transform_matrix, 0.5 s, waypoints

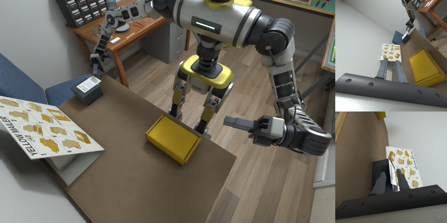R 346 -516 79, 71 69 -8, 6 6 100, 30. L 352 234 305, 27 -96 -11, -35 1 -94, 20. Base. Camera 645 219 691, -46 -33 -83, -59 81 1
right matrix: -0.697 0.060 0.714 0.346 0.717 0.059 0.695 -0.516 0.000 0.996 -0.085 0.079; gripper: 0.030
left matrix: -0.896 -0.354 0.269 0.352 -0.292 0.010 -0.956 0.234 0.336 -0.935 -0.112 0.305; gripper: 0.020
base: 0.000 0.000 0.000

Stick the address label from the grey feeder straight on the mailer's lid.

right matrix: -0.697 0.061 0.715 0.361 0.717 0.061 0.694 -0.501 -0.001 0.996 -0.086 0.077
left matrix: -0.893 -0.359 0.269 0.352 -0.293 0.010 -0.956 0.234 0.341 -0.933 -0.114 0.305
base: -0.001 0.000 0.000
